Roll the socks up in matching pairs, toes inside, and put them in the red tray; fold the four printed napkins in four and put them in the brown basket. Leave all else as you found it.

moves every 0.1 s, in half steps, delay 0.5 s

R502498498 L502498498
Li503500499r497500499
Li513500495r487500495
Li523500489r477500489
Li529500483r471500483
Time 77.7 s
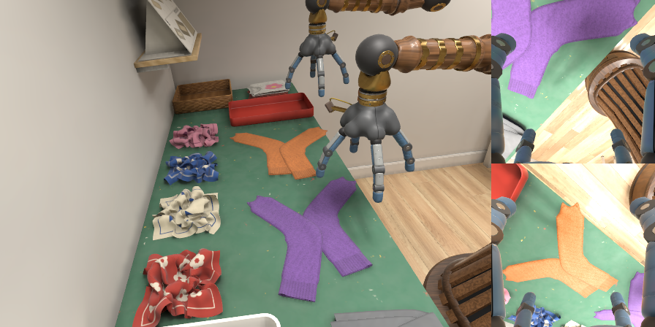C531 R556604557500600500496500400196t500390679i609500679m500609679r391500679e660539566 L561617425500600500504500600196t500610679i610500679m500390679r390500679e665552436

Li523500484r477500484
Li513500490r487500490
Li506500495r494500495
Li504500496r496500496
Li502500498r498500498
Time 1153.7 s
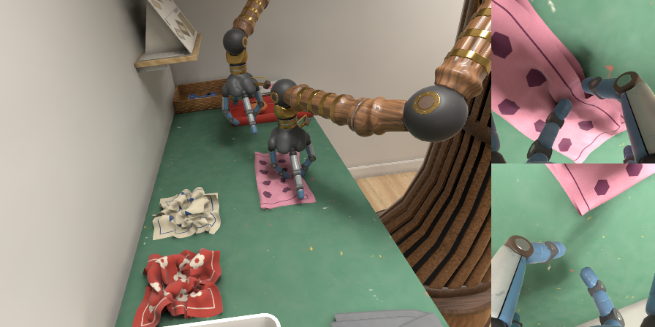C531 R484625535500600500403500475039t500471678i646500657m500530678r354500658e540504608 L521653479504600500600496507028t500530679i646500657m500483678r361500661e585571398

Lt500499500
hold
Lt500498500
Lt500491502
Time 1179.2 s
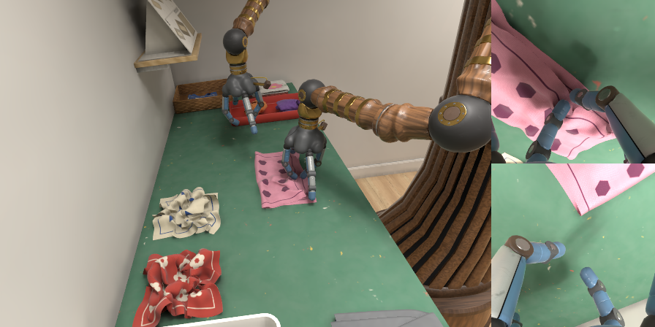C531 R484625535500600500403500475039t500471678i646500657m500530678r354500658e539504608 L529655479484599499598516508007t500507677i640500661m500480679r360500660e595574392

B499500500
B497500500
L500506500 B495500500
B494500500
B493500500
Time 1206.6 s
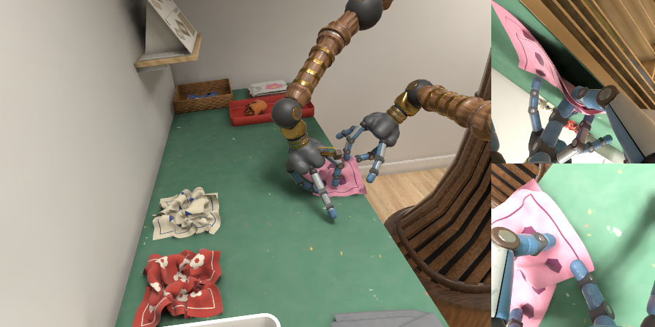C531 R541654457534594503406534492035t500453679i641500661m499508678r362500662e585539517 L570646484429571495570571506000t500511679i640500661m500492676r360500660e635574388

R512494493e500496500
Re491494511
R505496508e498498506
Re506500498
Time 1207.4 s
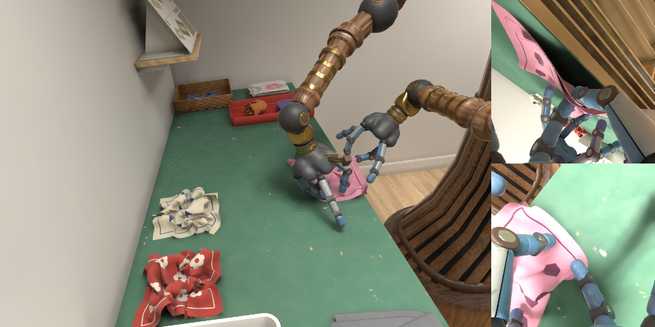C531 R544654450534594503406534492036t500453679i641500661m499509678r362500662e591539508 L570646484430571495571571506000t500511679i640500661m500492676r360500660e635574388

R505474510498502500500
R503468512
R501470516
R484478527
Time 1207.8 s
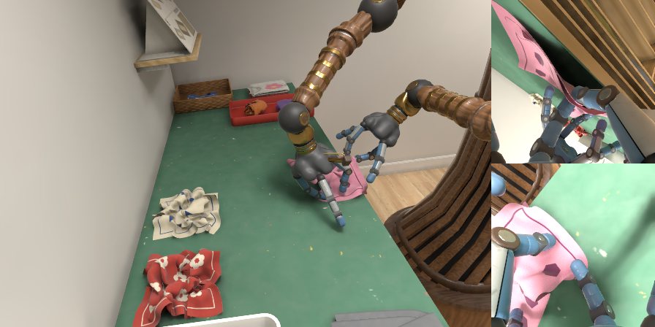C531 R544654450534594503406534492036t500453679i641500661m499509678r362500662e591539508 L570646484429571495570571506000t500511679i640500661m500492676r360500660e635574388

R467486540
R457488545
R459494547
R473516552
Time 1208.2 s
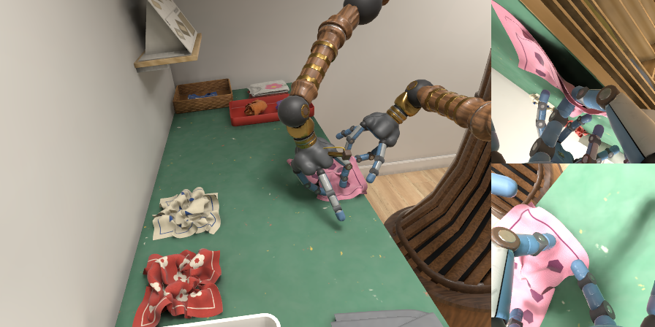C531 R544649451534594502406534493036t500453679i641500661m499509679r362500662e581533520 L570646484429571495570571506000t500511679i640500661m500492676r360500660e635574388

R491536551
R500528534
hold
hold
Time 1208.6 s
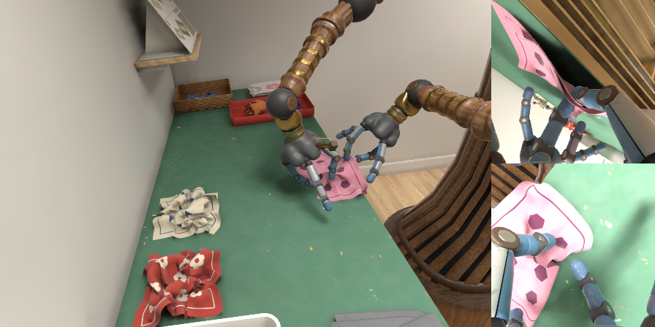C531 R535647460534594502406534493037t500453679i641500661m500509679r362500662e580533522 L570646484429571495570571506000t500511679i640500661m500492676r360500660e635574388

hold
hold
hold
R506496506
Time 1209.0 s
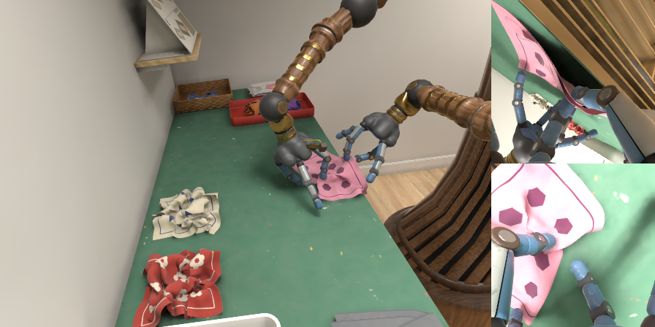C531 R533653467534594502406534493037t500453679i641500661m500509679r362500662e581537523 L570646484429571495570571506000t500511679i640500661m500492676r360500660e635574388

R507496508
hold
R506496504
hold
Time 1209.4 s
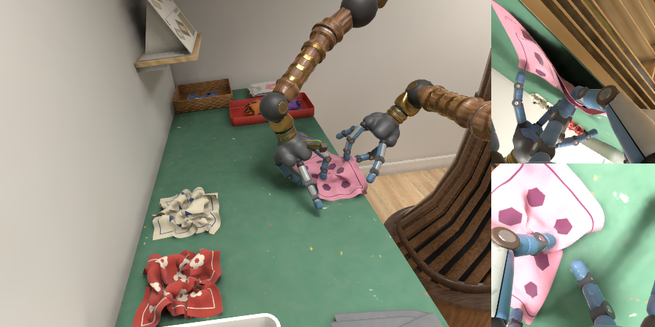C531 R533653466534594502406534493037t500453679i641500661m500509679r362500662e581537523 L570646484429571495570571506000t500511679i640500661m500492676r360500660e635574388

hold
hold
hold
hold
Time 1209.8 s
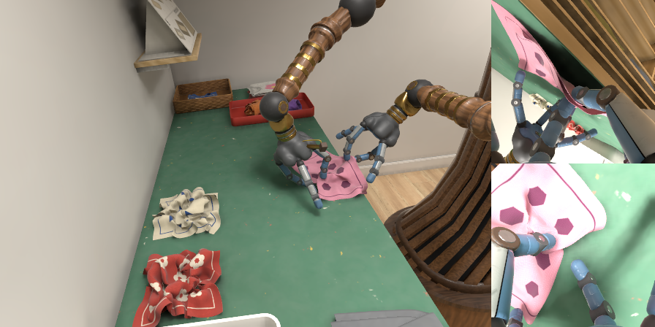C531 R533653467534594502406534493037t500453679i641500661m500509679r362500662e581537525 L570646484429571495570571506000t500511679i640500661m500492676r360500660e635574388

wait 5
R503476516
R502454530
R503456548
R514480563
R519498573
R519502575e485492577
R516504557
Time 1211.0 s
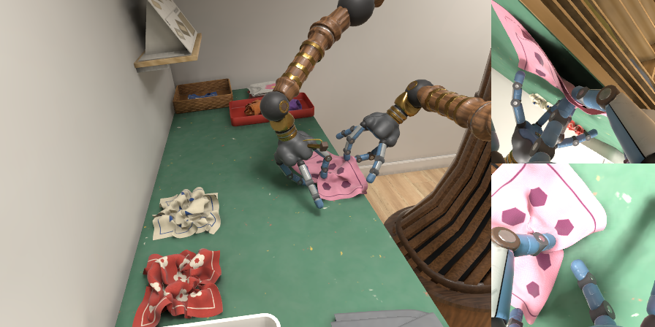C531 R533650469534594502406534493037t500453679i641500661m500509679r362500662e575533534 L570646484429571495570571506000t500511679i640500661m500492676r360500660e635574388

R508512530
R505520508
R502520502
R502520502
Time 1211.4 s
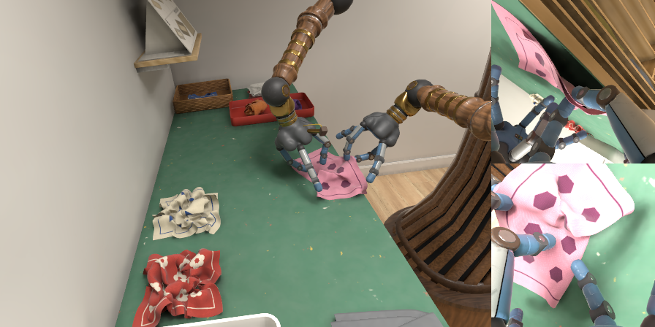C531 R536647482533594502406533493037t500453679i641500661m500509679r362500662e569529555 L570646484429571495570571506000t500511679i640500661m500492676r360500660e635574387

R504520504
R504516504
hold
R501498508
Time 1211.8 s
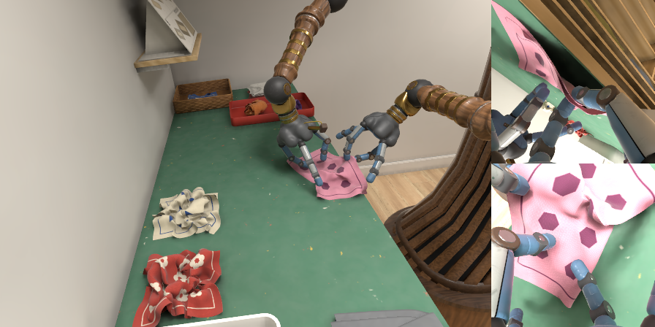C531 R537650488534594502406534493037t500453679i641500661m500509679r362500662e570531556 L570646484429571495570571506000t500511679i640500661m500492676r360500660e635574387

R503498518
R504498526
R504498528
R504498528
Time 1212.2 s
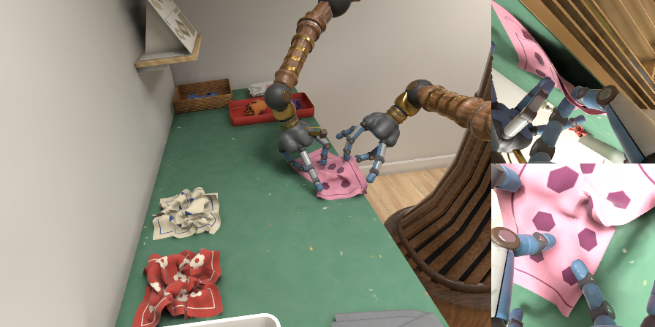C531 R538654488534594502406534493036t500453679i641500661m500509679r362500662e571533555 L570646484429571495570571506000t500511679i640500661m500492676r360500660e635574387

R504498528e497494514
R502498528e499496514
R504498526e501500516
R508500526
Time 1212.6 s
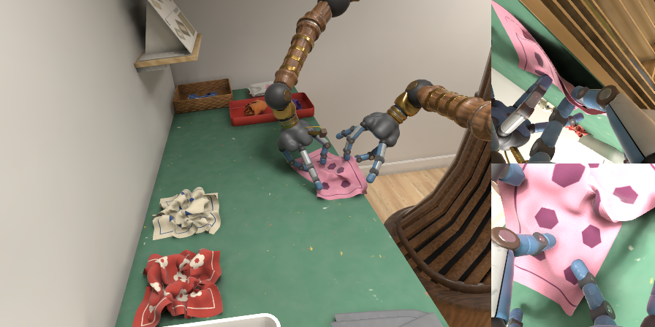C531 R538654492534594502406534493036t500453679i641500661m500509679r362500662e571533560 L570646484429571495570571506000t500511679i640500661m500492676r360500660e635574387

R508498526
R508498526
R508498526
R508498524
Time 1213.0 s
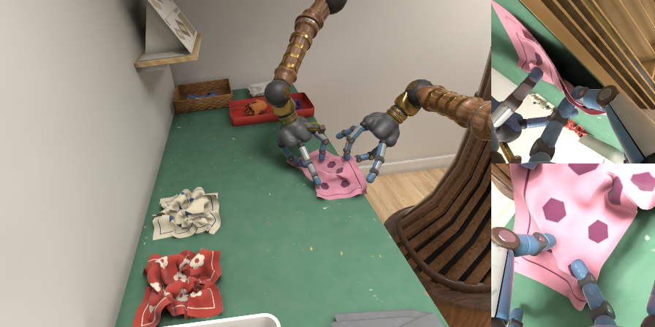C531 R538654497534594502406534493036t500453679i641500661m500509679r362500662e570532565 L570646484429571495570571506000t500511679i640500661m500492676r360500660e635574387

R508498524
R510498523
R508498526
R505490520
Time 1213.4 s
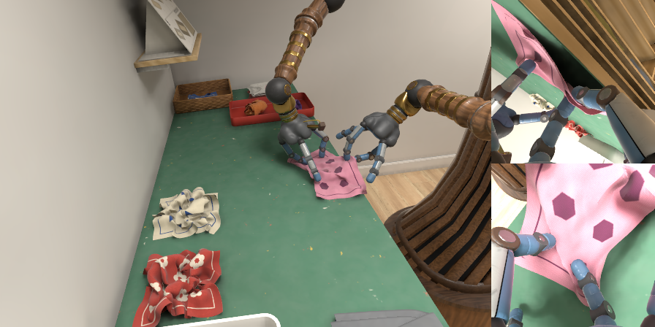C531 R539654503534594502406534493036t500453679i641500661m500509679r362500662e570531571 L570646484429571495570571506000t500511679i640500661m500492676r360500660e635574387

R499478510e494484504
R496468502
R494464498
R489468487
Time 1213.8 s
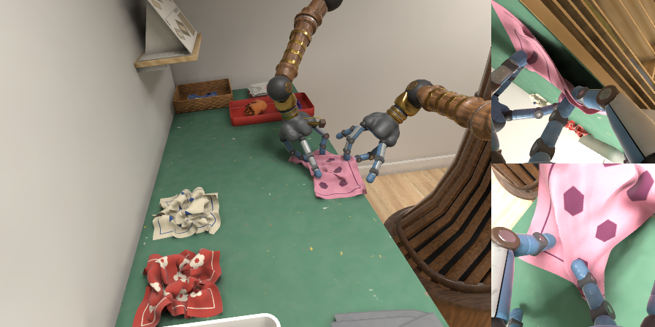C531 R541654508534594502406534493036t500453679i641500661m500509679r362500662e570531577 L570646484429571495570571506000t500511679i640500661m500492676r360500660e635574387

R478476465
R473482448
R470484444e497504424
R470484444e499502420
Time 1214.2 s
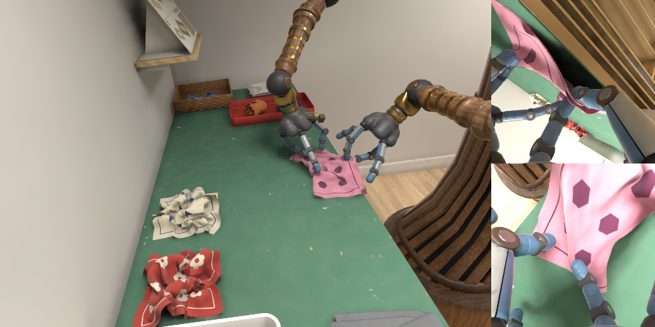C531 R540649510534594502406534493037t500453679i641500661m500509679r362500662e569526579 L570646484429571495570571506000t500511679i640500661m500492676r360500660e635574387

R468482446e503504420
R477486459
R491494483
hold
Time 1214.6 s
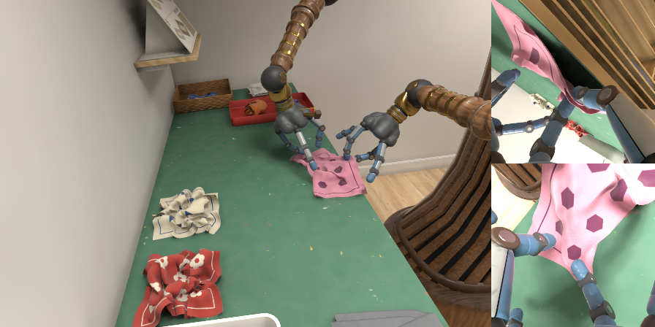C531 R535644501534594502406534493037t500453679i641500661m500509679r362500662e568526568 L570646484429571495570571506000t500511679i640500661m500492676r360500660e635574388

hold
hold
hold
hold
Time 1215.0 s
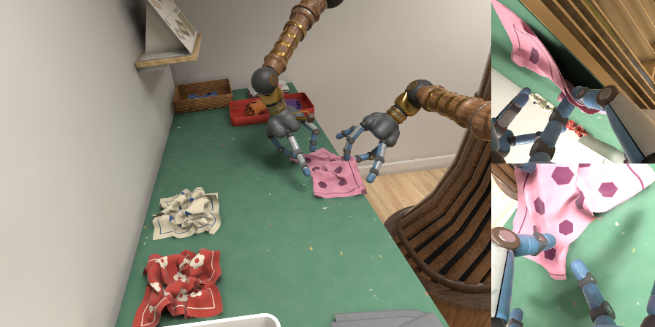C531 R528642491535594502406535493037t500453679i641500661m500509679r362500662e568526556 L570646484429571495570571506000t500511679i640500661m500492676r360500660e635574388

R500498498
hold
hold
hold
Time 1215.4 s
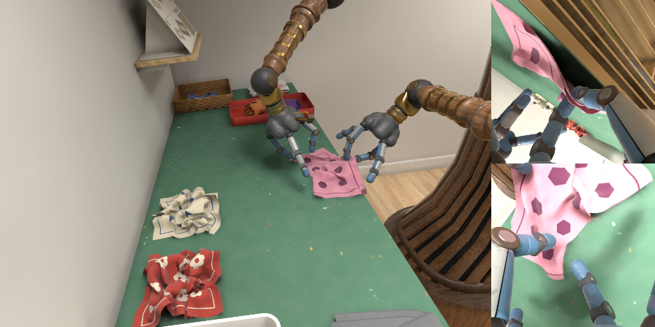C531 R528642491534594502406534493037t500453679i641500661m500509679r362500662e568526557 L570646484429571495570571506000t500511679i640500661m500492676r360500660e635574387

Rt500509504m500507501
hold
Rt500509503m500507501
Rt500516498m500507500
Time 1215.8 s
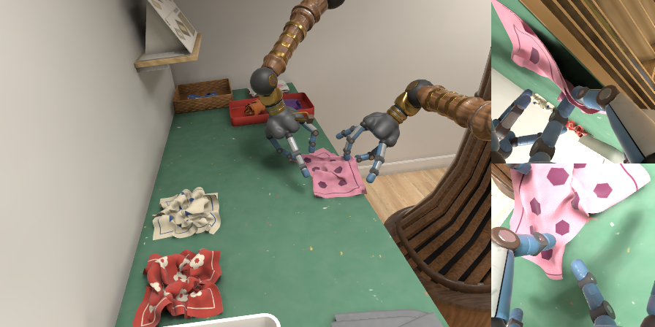C531 R528642491534594502406534493037t500453679i641500661m500509679r362500662e568526556 L570646484429571495570571506000t500511679i640500661m500492676r360500660e635574387

R502498502t500518496m500507500
Rm500507500
Rm500507500
Rm500507500
Rt500501500m500507500
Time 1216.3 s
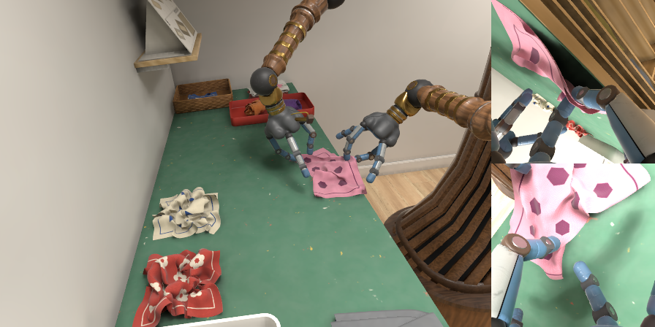C531 R528642491534594502406534493034t500463683i641500661m500516680r362500662e568526556 L570646484429571495570571506000t500511679i640500661m500492676r360500660e635574387

Rm500507499
Rm500507499
Rm500508500
R506500500500500502500 L502500502
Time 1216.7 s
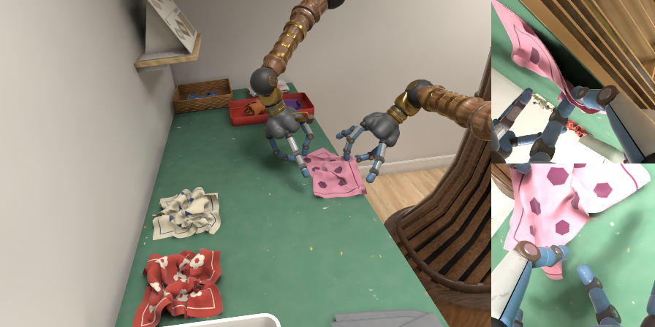C531 R528642491534594502406534493025t500479679i641500661m500524679r362500662e568526556 L570646484429571495570571506000t500511679i640500661m500492676r360500660e635574387

R521504491499500512500 L504504502498500504500
R539510481497500522500 L508510501498500506500
R551512479498500528500 L508512501501500508500
R555514476498500530500e492472525 L508512501501500508500
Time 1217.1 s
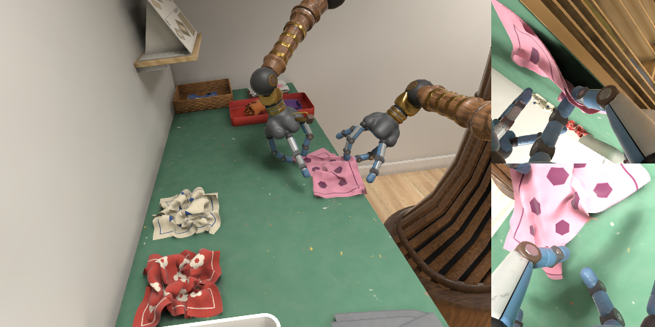C531 R528642491534594502406534493032t500480679i641500661m500532678r362500662e568526556 L570646484429571495570571506000t500511679i640500661m500492676r360500660e635574387

R552512473496500530500e490472507 L508512501499500508500
R552514473496500528500e494478498 L508514501498500506500
R537514484497500518500e497492492 L506510502498500504500
R516514495 L502502502500500502500
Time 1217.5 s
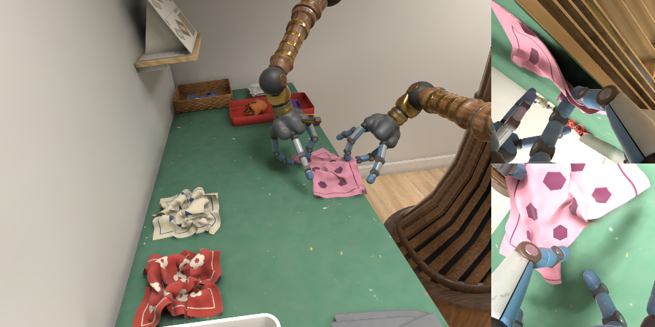C531 R533644488523597502403523493037t500480679i641500661m500537679r362500662e567523563 L571648484427569494568573505000t500511679i640500661m500492676r360500660e636575388

R502514502
R500516502
R500514502500500498500 L502498502
R502514502
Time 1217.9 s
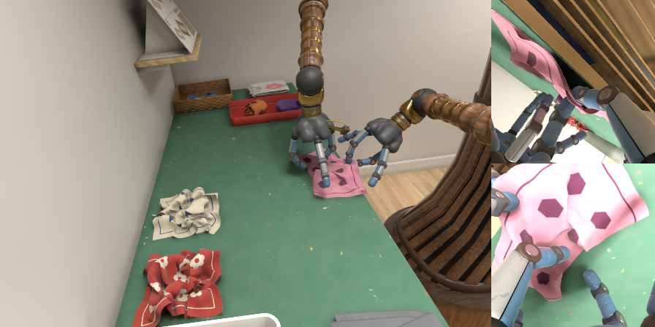C531 R543648482501600500400501492037t500480679i641500661m500537679r362500662e565517564 L572651484424565494564576505000t500511679i640500661m500492676r360500660e637576389

R502514502
R502514500
R502508500
R502502502
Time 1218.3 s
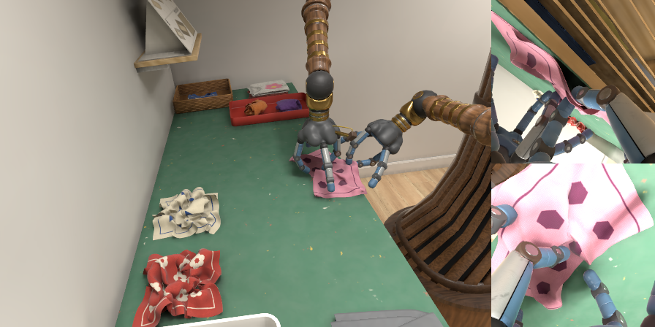C531 R544651481501600500400501493037t500480679i641500661m500537679r362500662e566520563 L572651484424564494564577505000t500511679i640500661m500492676r360500660e637576389

hold
Rm501501500
hold
Rm500502501
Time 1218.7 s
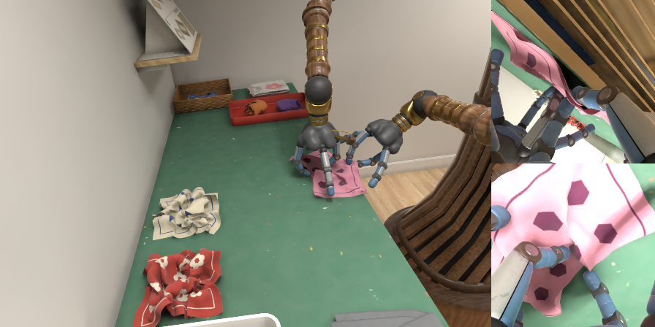C531 R544655481501600500400501493037t500480679i641500661m500537679r362500662e567523562 L572651484424564494564577505000t500511679i640500661m500492676r360500660e637576389

Rm500501500
R502496500500500498500
R500494496500500496500m499501501
R498492494500500496500m499500500
R500490496500500496500m500499500
R502496498
R502504500
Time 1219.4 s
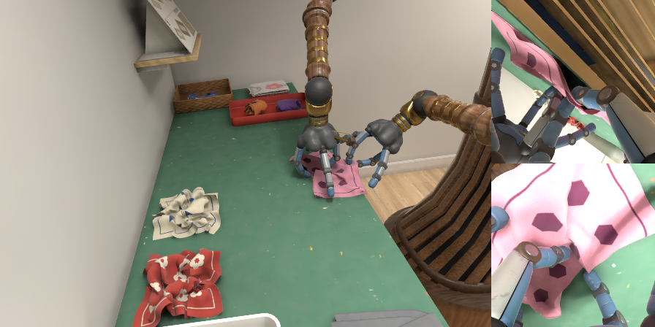C531 R544655481501600500400501493038t500480679i641500661m500537679r362500662e567523562 L572651484424564494564577505000t500511679i640500661m500492676r360500660e637576389

R502506500
R500506500500500502500
hold
Rm500502501
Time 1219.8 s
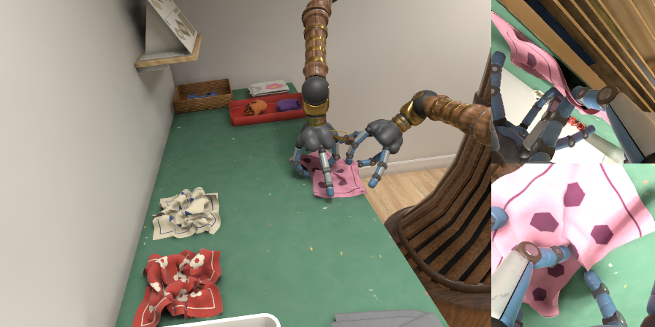C531 R543653480504600500400504492038t500480679i641500661m500538679r362500662e567523562 L572651484424564494564577505000t500511679i640500661m500492676r360500660e637576389

Rm501503501
Rm501504502
R502502502m501493501
hold
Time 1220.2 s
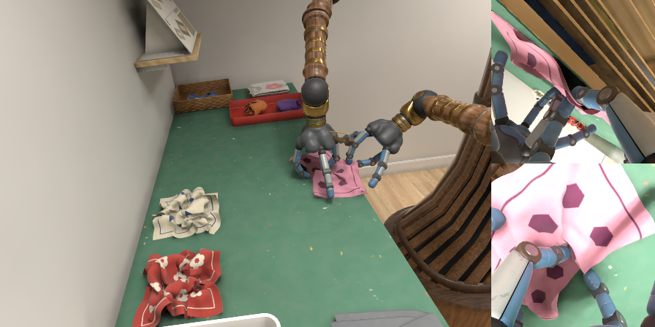C531 R543655480504600500400504493036t500480679i641500661m500536678r362500662e567524561 L572651484424564494564577505000t500511679i640500661m500492676r360500660e637576389

R504502502
hold
hold
hold
hold
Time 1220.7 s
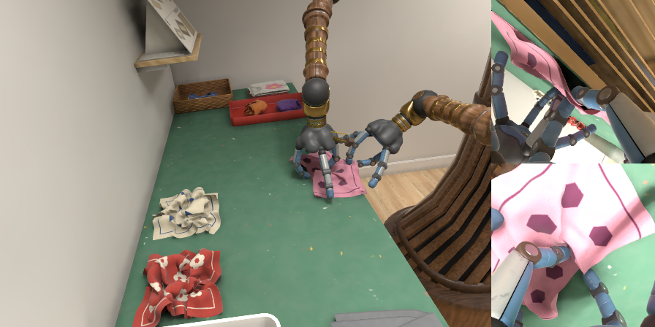C531 R543654480503600500400503493034t500480679i641500661m500534680r362500662e567524561 L572651484424564494564577505000t500511679i640500661m500492676r360500660e637576389

hold
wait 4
R506502502500500500500
hold
R504502504500500502500e500498494
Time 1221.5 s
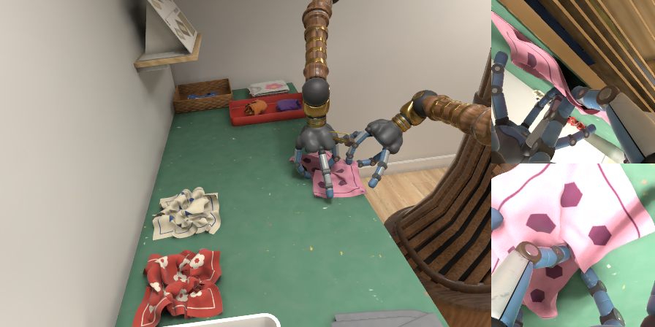C531 R543655480503600500400503493032t500480679i641500661m500531680r362500662e567524561 L572651484424564494564577505000t500511679i640500661m500492676r360500660e637576389

hold
R506500502500500502500m500498500
hold
R504498502498500502500m500497500
Rm501496500
Rm501496500
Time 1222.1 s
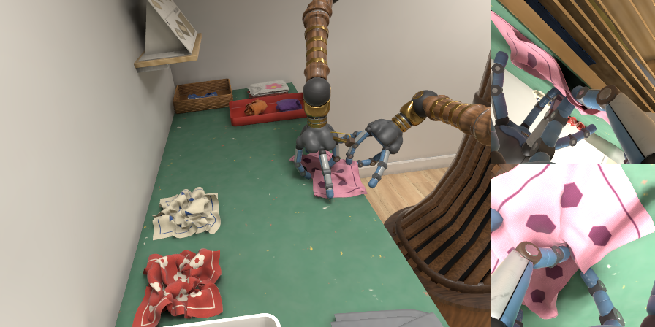C531 R543655480501600500400501493031t500480679i641500661m501530679r362500662e567522560 L572651484424564494564577505000t500511679i640500661m500492676r360500660e637576389

hold
hold
hold
hold
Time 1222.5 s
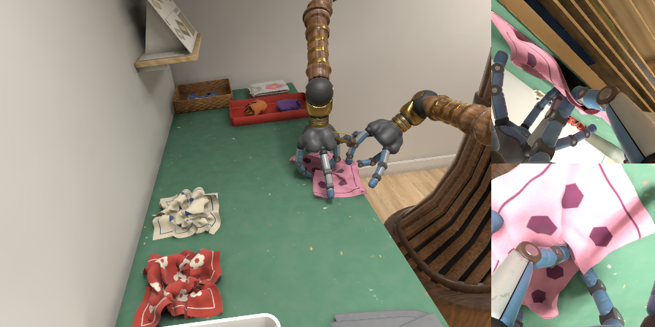C531 R543655480500600499400500493028t500480679i641500661m501528680r362500662e567522561 L572651484424564494564577505000t500511679i640500661m500492676r360500660e637576389

R502498502500500504500
R504498502500500506500
hold
hold
hold
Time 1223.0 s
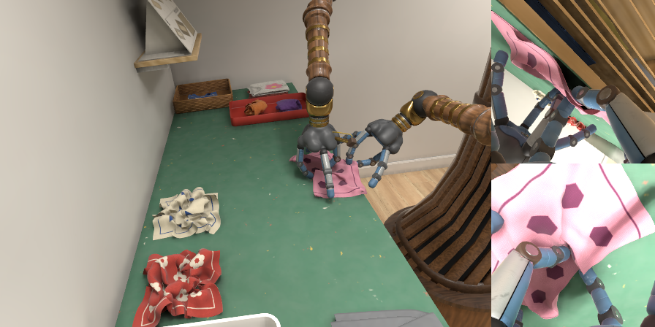C531 R543655480500600499400500493025t500480679i641500661m501525680r362500662e567522561 L572651484424564494564577505000t500511679i640500661m500492676r360500660e637576389

hold
hold
Rm499493500
hold
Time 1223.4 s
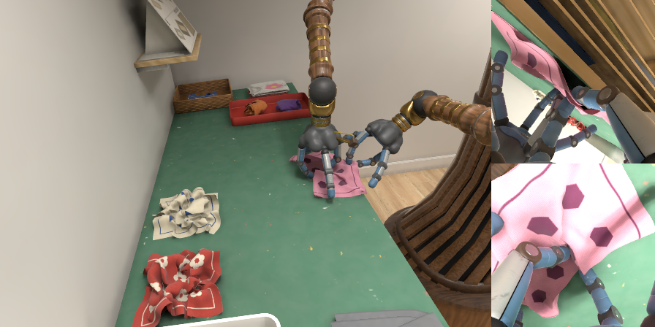C531 R543655480497600499400497493025t500481679i641500661m501525680r362500662e567521561 L572651484424564494564577505000t500511679i640500661m500492676r360500660e637576389

Rm499493499
Rm499493499
Rm500493499
Rm500492499
Rm500491498
hold
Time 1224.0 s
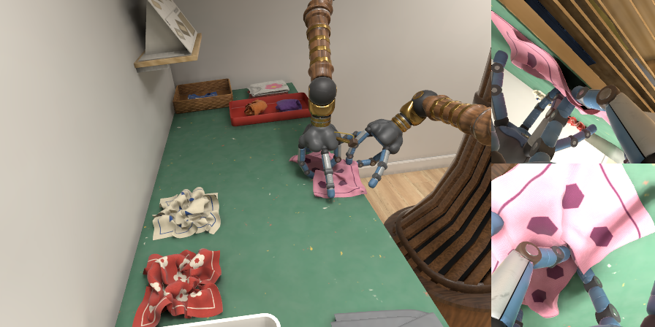C531 R543655480497600500400497493019t500481679i641500661m501519680r362500662e567521561 L572651484424564494564577505000t500511679i640500661m500492676r360500660e637576389

hold
hold
hold
hold
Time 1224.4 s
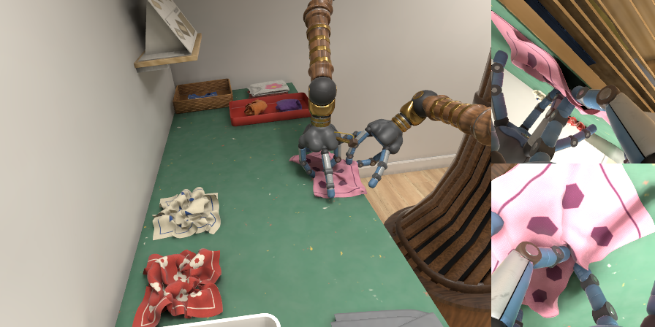C531 R543655480497600500400497493012t500480679i641500661m500512679r362500662e567521561 L572651484424564494564577505000t500511679i640500661m500492676r360500660e637576389

Rt500511499
hold
Rt500510499
hold
Rm500499499
hold
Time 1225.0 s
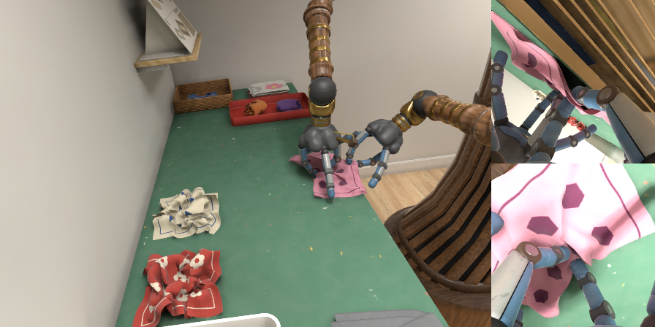C531 R543655480497600500400497493007t500481679i641500661m500507678r362500662e567521561 L572651484424564494564577505000t500511679i640500661m500492676r360500660e637576389

hold
hold
hold
hold
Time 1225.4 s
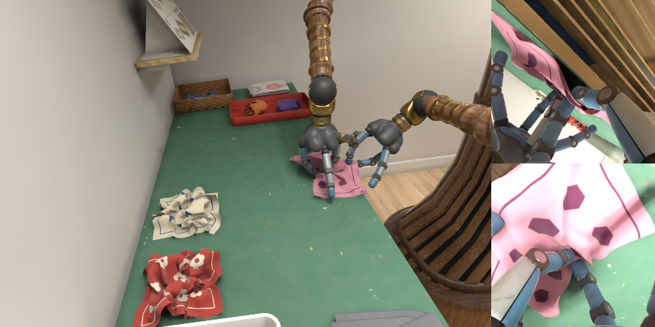C531 R544654480498600500400497493001t500488680i641500661m500509678r362500662e567521561 L572651484424564494564577505000t500511679i640500661m500492676r360500660e637576389

hold
hold
hold
Rt500506496m500492495
hold
hold
Rm500492495
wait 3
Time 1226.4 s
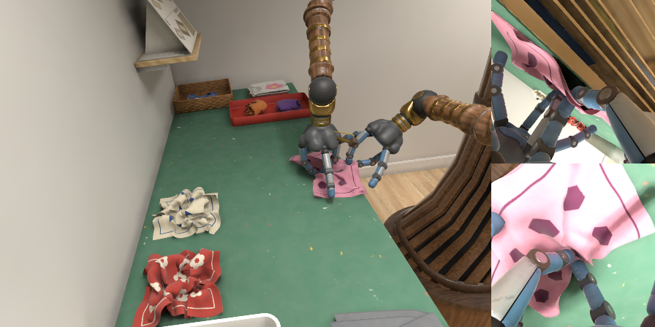C531 R544654480497600500400497493000t500489679i641500661m500508677r362500662e567521561 L572651484424564494564577505000t500511679i640500661m500492676r360500660e637576389

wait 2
R498492502500500498500 L500492500
R498482502500500494500 L498486500500500498500
R496478502499500492500 L496486500500500496500
R498478502501500490500 L496486500500500496500
R498480502501500490500 L496484500500500496500
R498480502499500492500 L496484500500500496500
R498478504499500492500e498494496 L496484500500500496500
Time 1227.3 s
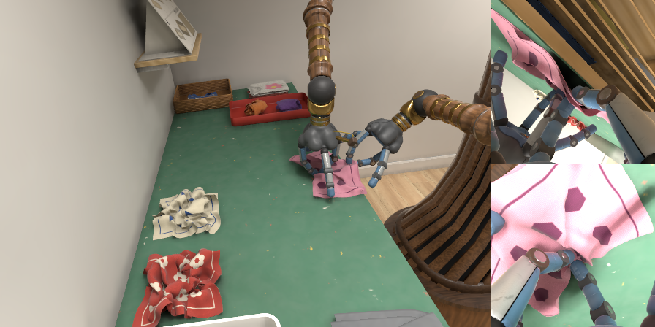C531 R543653480500600500400500493000t500489679i641500661m499508677r362500662e566521562 L572649484424565494565576505000t500511679i640500661m500492676r360500660e637576389

R498478502501500492500 L496486500500500496500
R498480502501500492500 L496486500
R500480502501500490500 L496486500502500498500
R498480502499500490500 L496484500502500496500
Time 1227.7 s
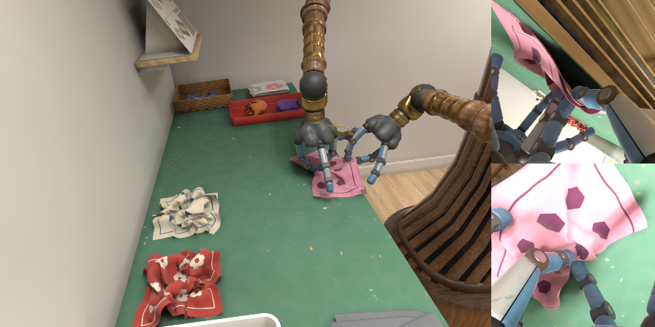C531 R542649480506600500400506493000t500489679i641500661m499508677r362500662e566520563 L570646484426567494567574505000t500511679i640500661m500492676r360500660e636575388

R500480502499500492500 L498486500500500496500
R500488504 L500492500
R500494502502500498500
R502498502
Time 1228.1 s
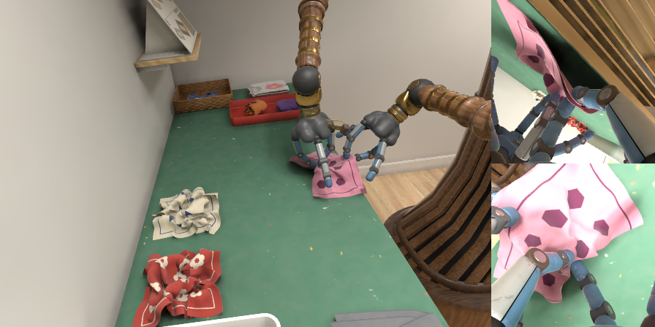C531 R542644481513599501401513493000t500489679i641500661m499508677r362500662e566519562 L569644483428569495569572505000t500511679i640500661m500492676r360500660e636574387

hold
hold
hold
hold
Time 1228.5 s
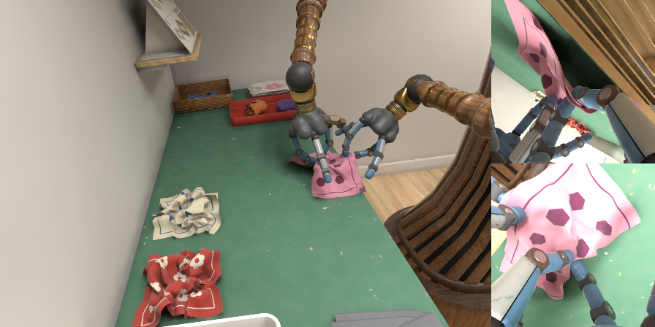C531 R541642481517599501402517493000t500489679i641500661m499508677r362500662e566519563 L569642483429571495570571505000t500511679i640500661m500492676r360500660e635573386

hold
L502498504
hold
L500500502
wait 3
R496484502500500498500 L500482500
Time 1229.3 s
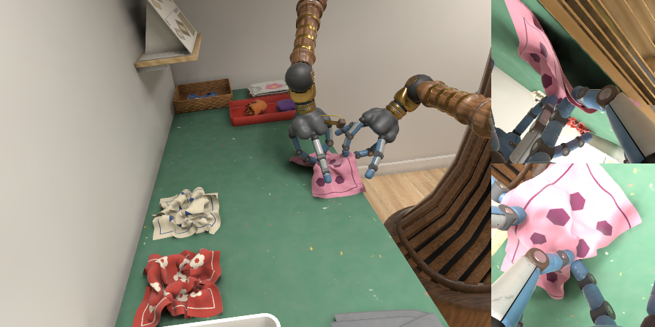C531 R542642481517598501402518493000t500489679i641500661m499508677r362500662e566519562 L569642484429571495570571505000t500511679i640500661m500492676r360500660e635573387

R492468503500500496500 L498466500
R490462503500500496500 L496460500
R492462503500498494500e496486494 L494464500e488492497
R492462503502500494500 L494462498e488490497
